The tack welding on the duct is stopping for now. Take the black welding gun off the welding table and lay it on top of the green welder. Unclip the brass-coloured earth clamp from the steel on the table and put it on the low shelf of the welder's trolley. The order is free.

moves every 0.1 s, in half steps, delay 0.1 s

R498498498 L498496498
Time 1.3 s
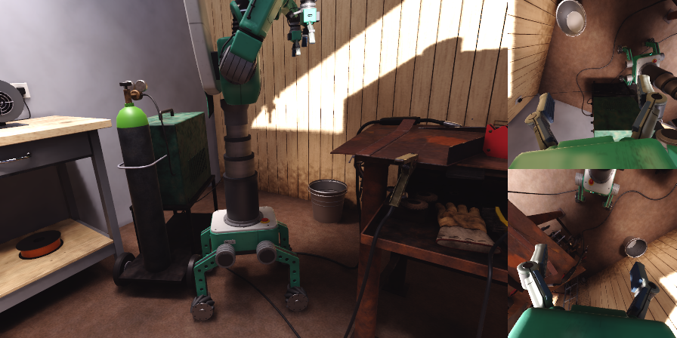C518 R559471592500600500493500600116e534410511 L564474725500600500507500400116e524410650

B501500497
B503500489
B507500477
B511500466
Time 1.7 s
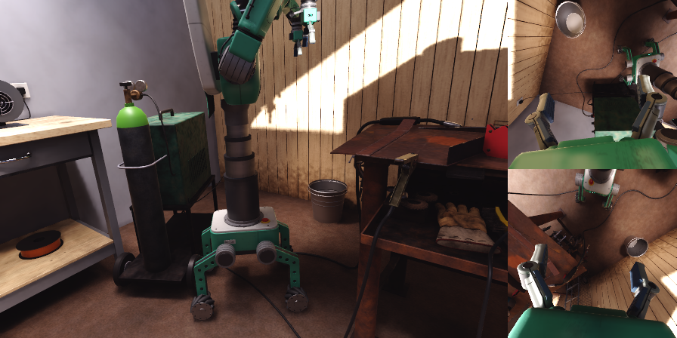C518 R561471590500600499496501600116e533410510 L570474722500600500503500400116e527410648

R501498494 B514500456
B516500447
B518499439
B520499432
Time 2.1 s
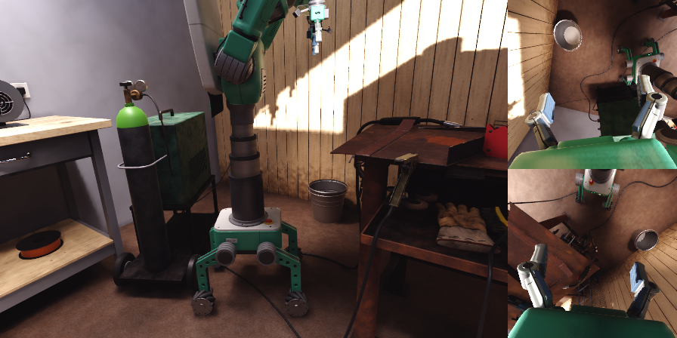C518 R568471577500600499512501599116e527410501 L598474706500600500487500401116e544410640

B522499428
B523499425
B523499423
B523499423
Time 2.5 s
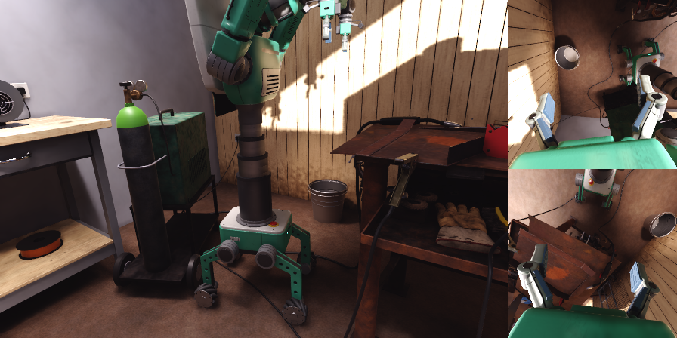C518 R573471556500600500535500594116e516410492 L632475675500600500465500406116e564410623

B523499425
B521499429
B519499435
B518500442
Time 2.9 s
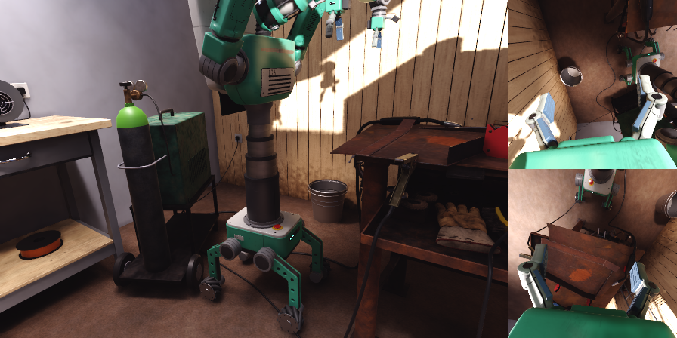C518 R574471535500600500554500584116e505410486 L657474639499600500446500416116e580410603

L494496501 B515500450
B512500459
B509500469
B506500480
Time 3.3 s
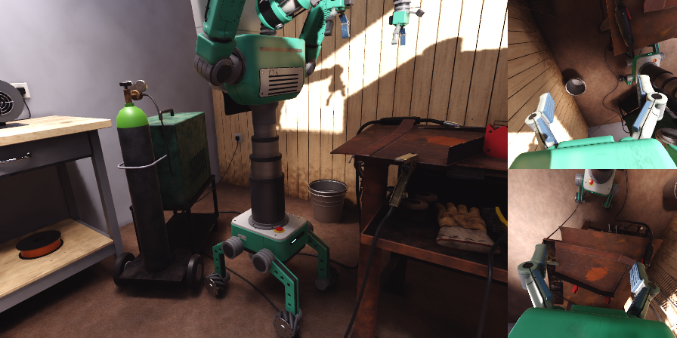C518 R572471523500600500565500576116e497410484 L668474615500600500435500424116e587410590

hold
hold
hold
hold
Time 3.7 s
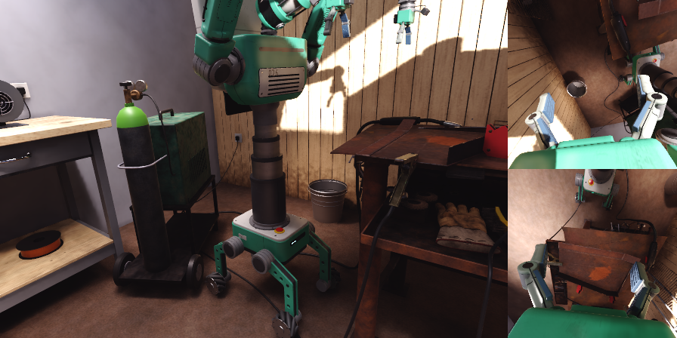C518 R572471523500600500566500575116e497410483 L669474613500600500434500425116e588410588

hold
hold
hold
R494506481506508487500 L495504489500500498460
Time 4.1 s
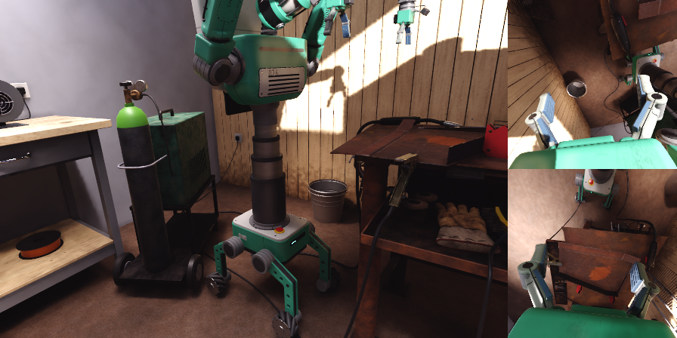C518 R572471522500600500566500575116e497410483 L669474613500600500434500425116e588410588

R493516463513516476500 L491516475498498498460
R490518453515518472500 L487522459498498498460
R490518451515518472500 L487524455500498496500
R490516455517518472500 L487528455498496496460
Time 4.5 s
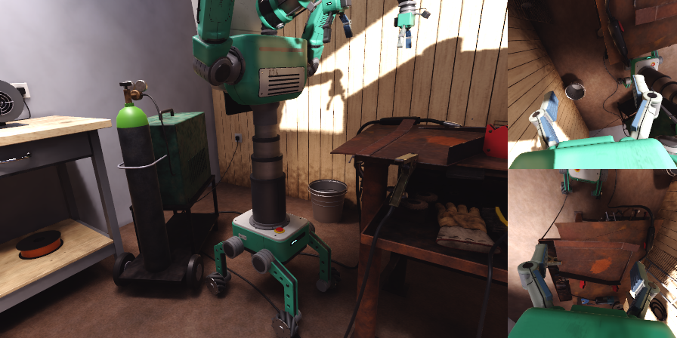C518 R571476513520598509573480565116e484411473 L668480605502600499435500424084e585411584

R493516457517520472500 L488532453498496496460
R495518456515520472500e446522456 L490532453498498496460
R493518457515518472500 L490532453498498496460
R492518455515518472500 L488532453498496496460e488498499
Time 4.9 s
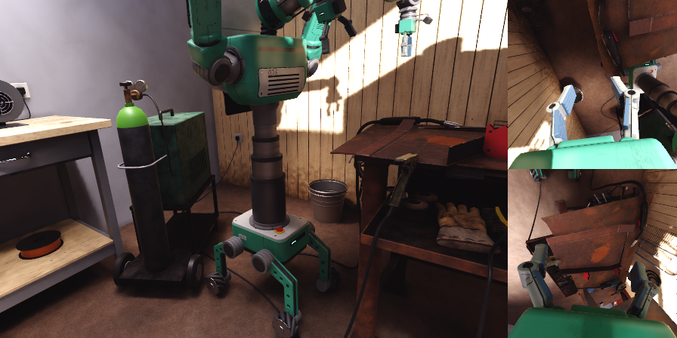C518 R570480503542590516574456550116e470415463 L666488595504600497437501422035e582414578

R492516455515520472500 L486532453498496496465e490488515
R493516457515520474500 L487530455496498497500e493492509
R495516456513518474500 L490530455496498497500e497494508
R494518454513518472500 L490532453498498496500e500490514
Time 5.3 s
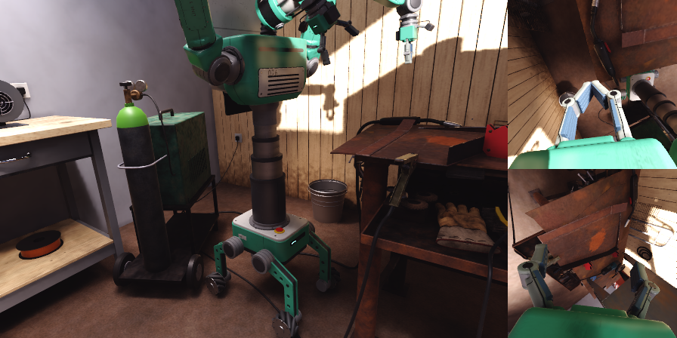C518 R569485493562577518569436534116e458420458 L663495584507600496439501421000e580412581

R495520456515520472500 L490532455498496496500e501494508
R495526458515520472500 L489532457495496495500e505498505
R495536460515518474500 L490532455e506502501
R493544463515516474500e553432588 L491532457498498496500e510502503
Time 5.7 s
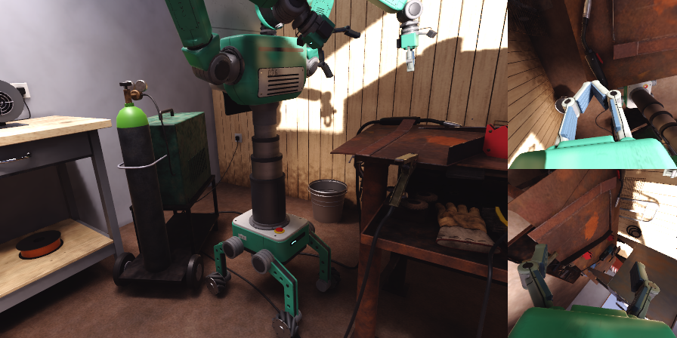C518 R568491483579560516558420516116e453415465 L661503573510599494440501420000e580411582

R495548460515518474500e580452565 L493532459496498497500e510502501
R498556454513520472500e592490511 L493532459496498497500e514504500
R496568452513520472500 L490534455498496496500e513508494
R494574452515522472500 L490532451498496496500e511510489
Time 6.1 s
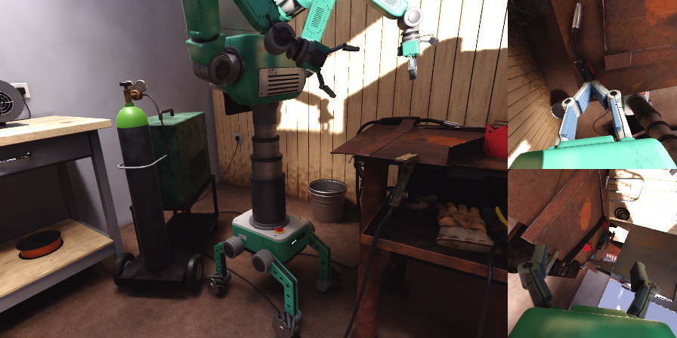C518 R567505473591541510541409500116e471411469 L659511563513599492442501418000e582411582

R494576452515520472500 L488530451498498496500e515510490
R492576453515520472500 L488530453498498496500e514512486
R492576455515520472500 L489532455496498497500e514514484
R492576455515520472500 L489532455496496497500e516514486
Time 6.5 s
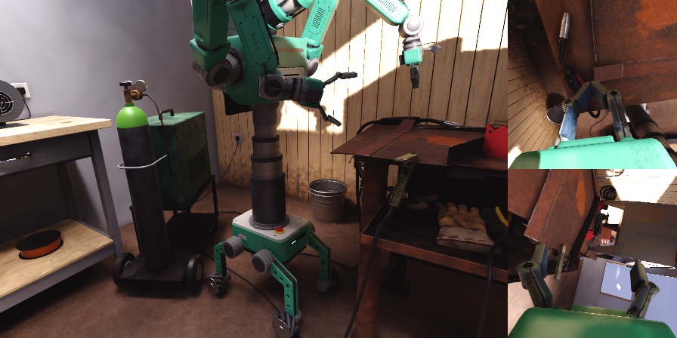C518 R565523462598521499520403484116e483434447 L657519552516598491444501417000e584414579

R492576455515520472500 L489532455498496496500e520516485
R492578455515520472500 L490532455498498496500e520518483
R492578455515518472500 L490532455496498497500e515522478
R492578455515518472500 L491532457496498497500e515522478
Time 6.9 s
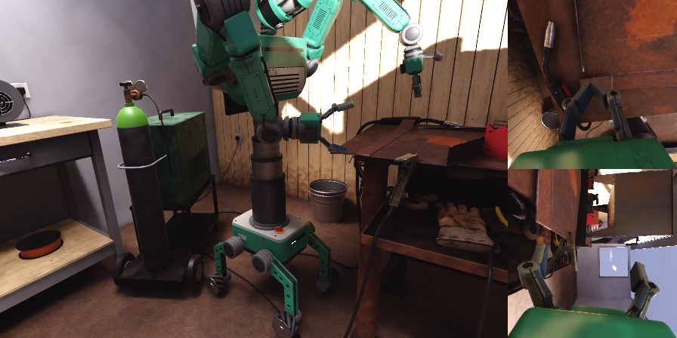C518 R564541451599500486496404472116e486464432 L655526541518598489446501416000e587417576

R495578456515520472500 L491530457498498496500e515524476
R509576455515518474500 L491528461498496496500e515524476
R524574451513516476500 L492528465e514522480
R543558457510512483500 L494522470496498498500e510522481
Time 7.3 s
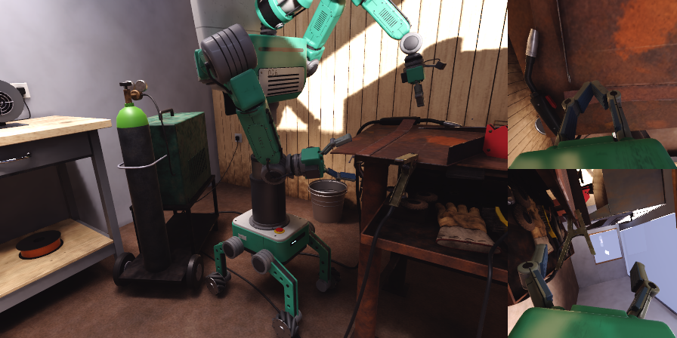C518 R566558440594482472472411464116e490491430 L653533532521597488448501415000e590421571

R558538465507508491500 L495518476e504520479
R556516477 L496510484498500498500e504514483
R543504487 L497508490e507512489
R524498495 L498504496e505510493
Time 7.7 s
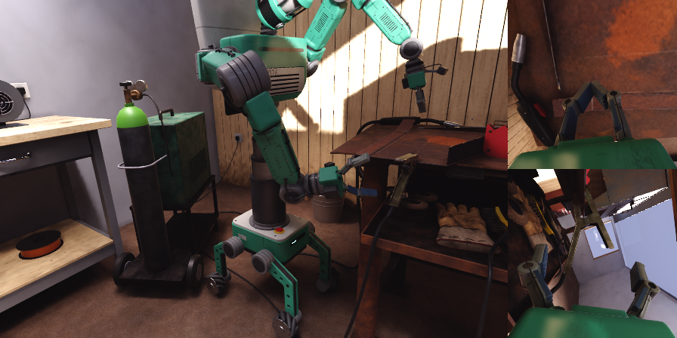C518 R577564434592478468467414462116e496499432 L652537527522597487448500414000e590424568

R508496501 Le503506496
hold
L498496502
hold
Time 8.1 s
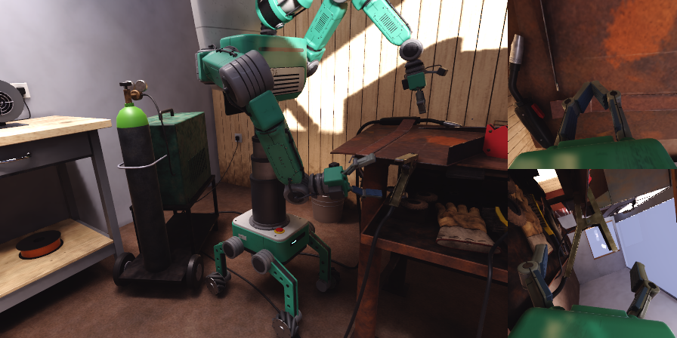C518 R578564434592479468467413462116e497499433 L652537527522597487448500414000e590424568

hold
L500496504
R500494504 L500494504
hold
R500494504 L498496504
hold
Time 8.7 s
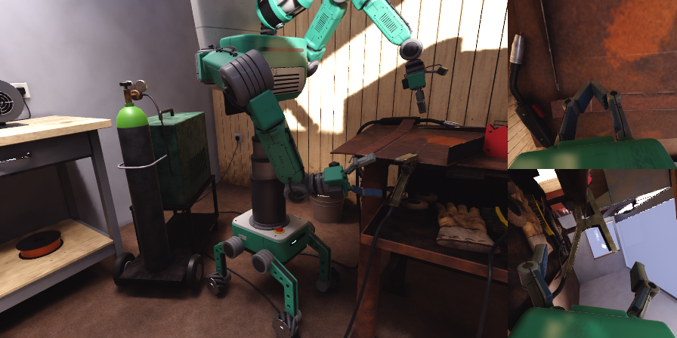C518 R578564434592479468467413462116e497498432 L652537527522597487448500414000e590424569

hold
R518490496500502498500 L500520502
R535486490 L500544502
R543484489 L502558504500498500500
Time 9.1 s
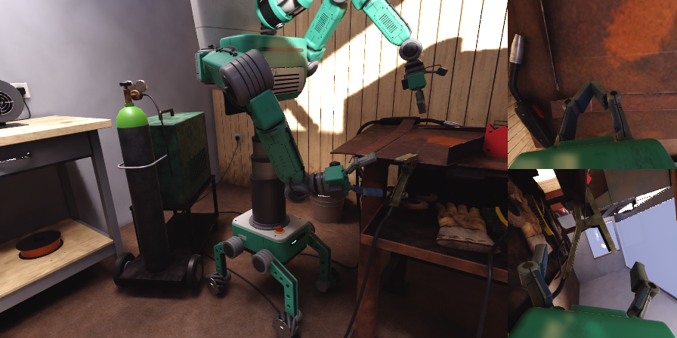C518 R581563433592478467466414462116e498498433 L652540527522597487448500414000e592427567

R543482487500502500500 L502556504
R543482487 L500550504498500498500
R541484487500502500500 L498542502
R537484489 L498532504
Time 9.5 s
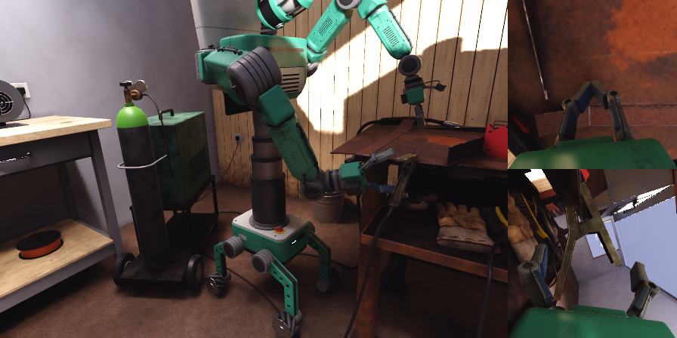C518 R590560429592478466466414463116e503497435 L652552527523596486449500414000e598433564

R529486492498502500500 L500522502
R516492496 L500514502
hold
L500514502
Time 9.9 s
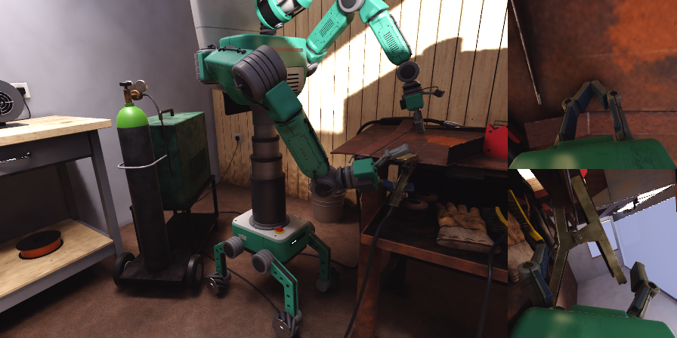C518 R595558428591478466465414464116e505497436 L652555527523596486449500414000e598434563

R502498502
hold
hold
R502498502
hold
R502498502
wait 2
R502498502500500502460
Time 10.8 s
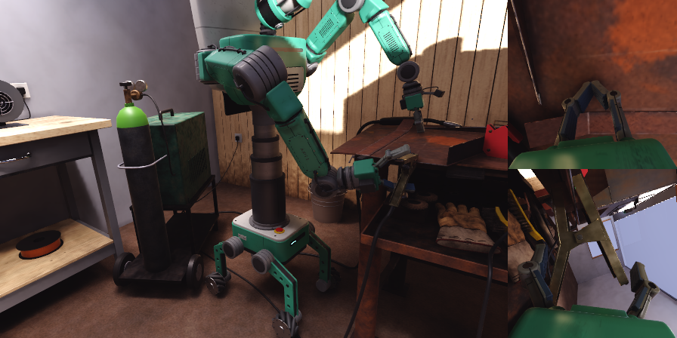C518 R596558428591478466465414464116e505497436 L652555527523596486449500414000e599434563

R502498502500500502460
R502498502500500500460
hold
R500498502500500500460
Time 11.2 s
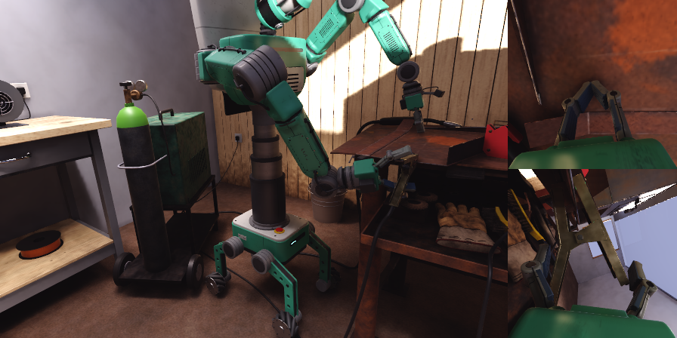C518 R596558427591478465465414464098e505497436 L652555527523596486449500414000e599434563

R500498502500500500490
R500498502500500500490
R498498502500500500490
R498498502500500500490
R498498502500500500490
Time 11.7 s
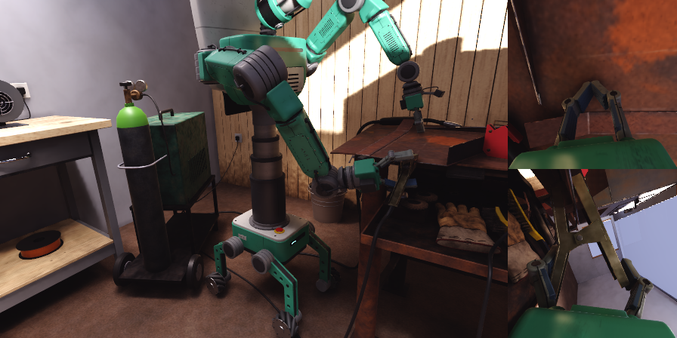C518 R596558428591478465465413464094e505497436 L652555527523596486449500414000e599434563

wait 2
R494500497
R484500486
R475500475502498502500
R470500467
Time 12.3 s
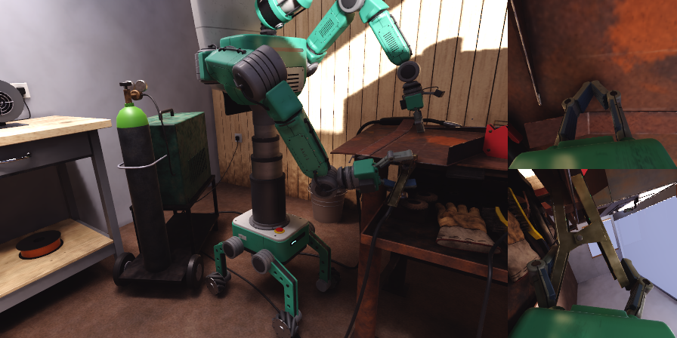C518 R594558426591478465466414463094e503496435 L652555527523596486449500414000e598434563

R470500465
R470498465
R470498465
R479494474498500500490
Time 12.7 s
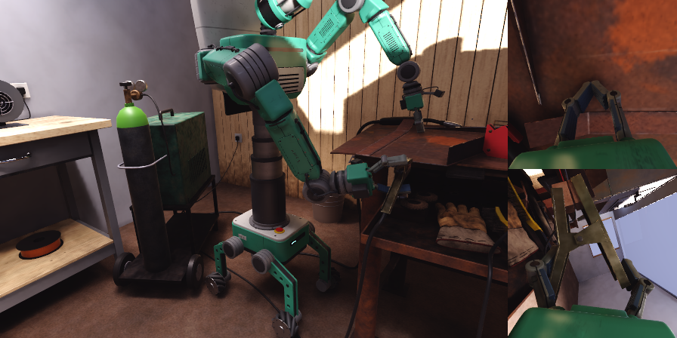C518 R588559419591479466466414463096e498495433 L652555527523596486449500414000e598434563

R481494476500500500490
R481494478500500502490
R486496484
hold
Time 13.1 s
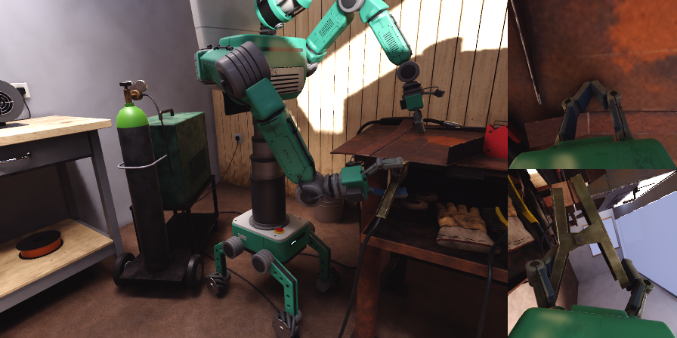C518 R583559414592479465467413463096e495494431 L652555527523596486449500414000e599434563

R502496500
hold
hold
hold
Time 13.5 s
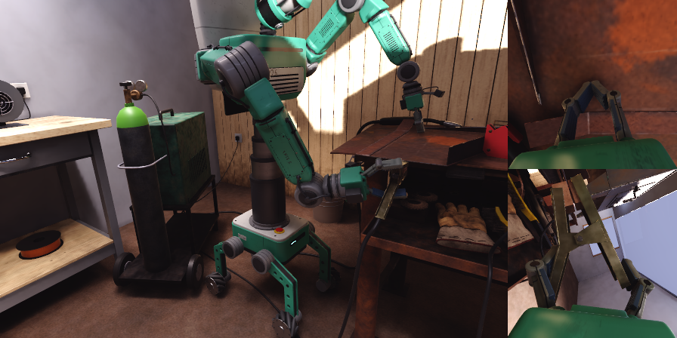C518 R583559414592479465466413463096e495494431 L652555527523596486449500414000e599434563

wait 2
R473492507 L500490502500500502540
R441490513500498500500 L498464504500500502540
R421490526502496500500 L499432508500498500540
R412494541504496502500 L494418517500498500540
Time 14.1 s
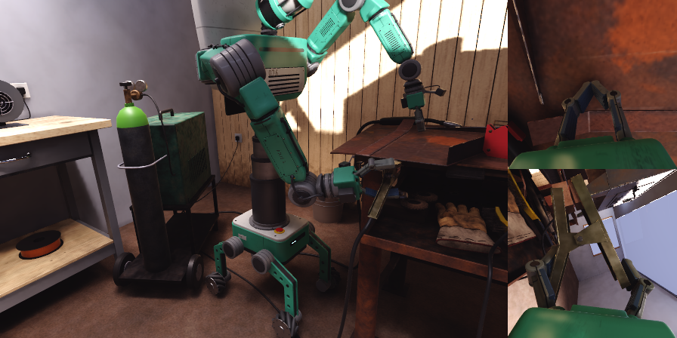C518 R575558415592480466467413462096e488491429 L652550527522597487449500414000e595430566

R415500551506496503500 L494424535502498504540
R420506558508492503500 L494436553503496508540
R430508567511490505500 L492456569503494510530
R434510574511490507500 L492474582505492511500
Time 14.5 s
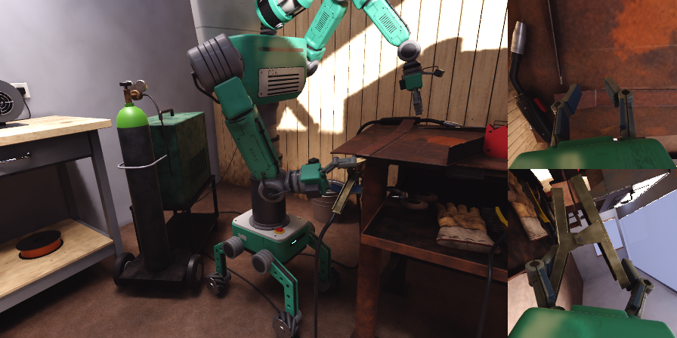C518 R557560426594484469471415456096e477489427 L651535535519598489451499413040e591419575

R439514578513490506500 L492486588505492511500
R439516580513490506500 L490494588505492511500
R439516580513490506500 L490498588505492511500
R439514580515488506500 L488500586505492511500
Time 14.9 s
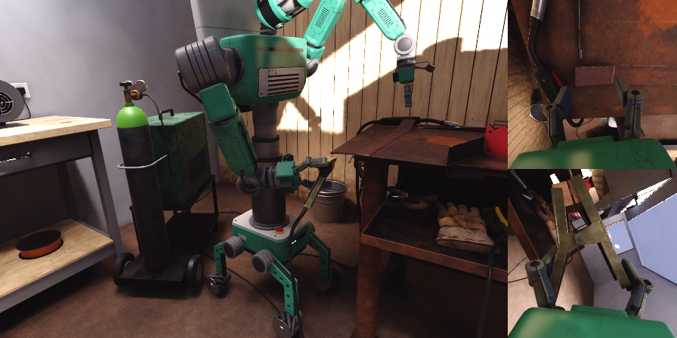C518 R543563443596492475479418446096e472491427 L649533554511599494457499410070e594414585

R439514580515488508500 L490498586505492509500
R439516578513490508500 L490498584505492509500
R444514571513490506500 L491498574505494509500
R451512562511490507500 L491498561505496507500
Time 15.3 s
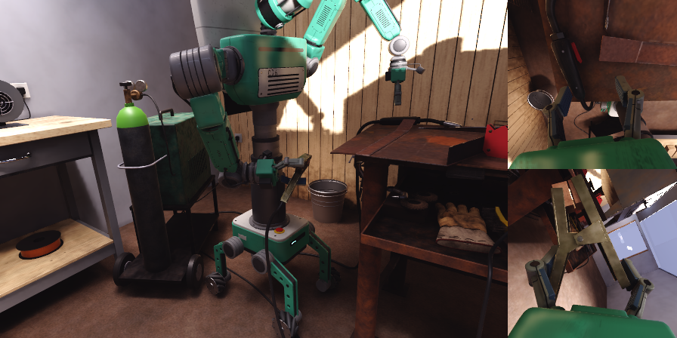C518 R530567460598499482488423437096e469496427 L647533572504600497462499407070e597411593

R464510549509492505500 L496498547505496505500
R474506533506496503500 L496498533502496504500
R486500518504498502500 L498498518
L499498508502500502500
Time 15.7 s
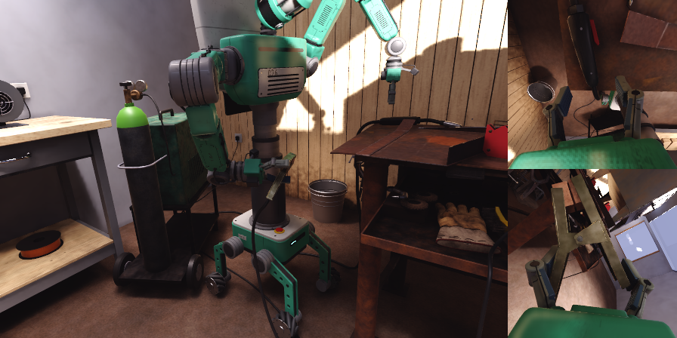C518 R523570469599503486493427432096e468499427 L646533581500600499465499406070e598410597

hold
R500498502 L500498500500500500500
hold
hold
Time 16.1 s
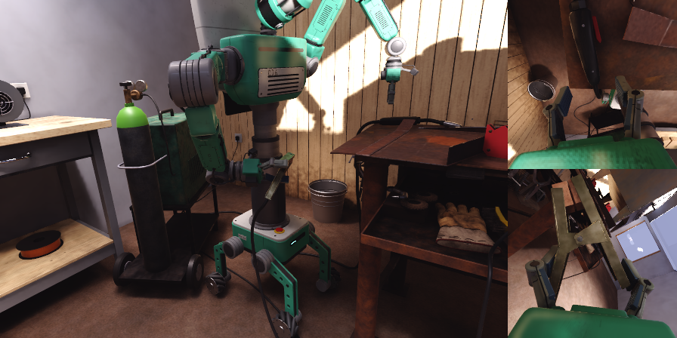C518 R523570469599503486493427432096e468500427 L646533581500600500465500406070e597410596

L500522504
L502546504
L504556502
L504554500
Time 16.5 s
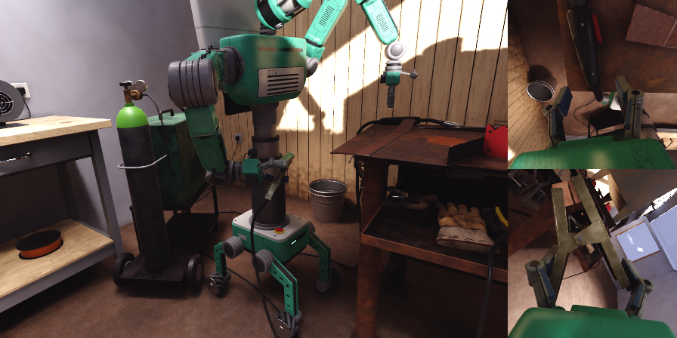C518 R523570469599503486493427432096e468500427 L646540581499600500465500406070e604415594

L500554502498502498500
L500552502
L500544504
R500496502 L502532502
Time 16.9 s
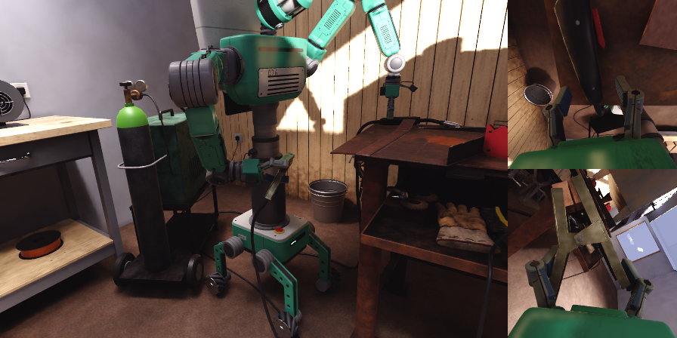C518 R523570469599503486493427432096e468499427 L647552581500600500464500407070e613421592

L500516502
hold
hold
hold
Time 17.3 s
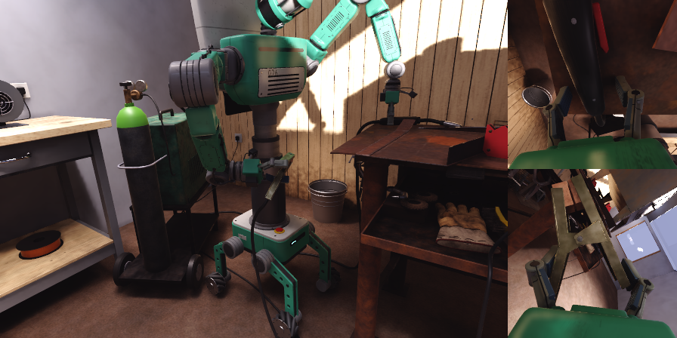C518 R523570469599503486493427432096e468499427 L647555581500600499464499407070e614423592

L500498502500500500460
L500498502500500500460
L500498502500500500460
hold
L498498504500500500460
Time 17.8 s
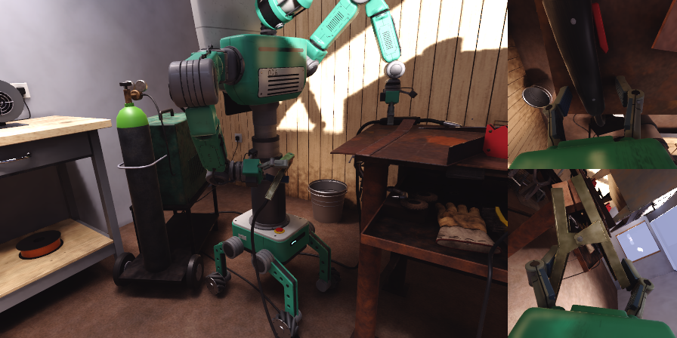C518 R523570469599503486493427432096e468499427 L647555581500600500464500407059e614423592

L498498504500500500460
L498498502500500500490
L498498502500500500490
L498498502500500500490
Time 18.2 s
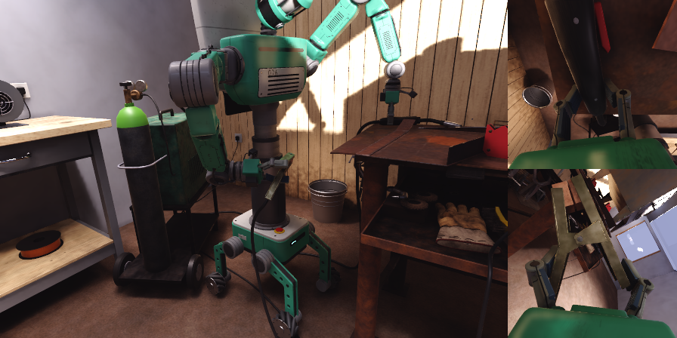C518 R523570469599503486493427432096e468499427 L647555581500600500464500407032e614423592

hold
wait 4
R501496506502500502500 L498494502
R509498525511494507500 L498472502
R518498546520486512500 L500444504
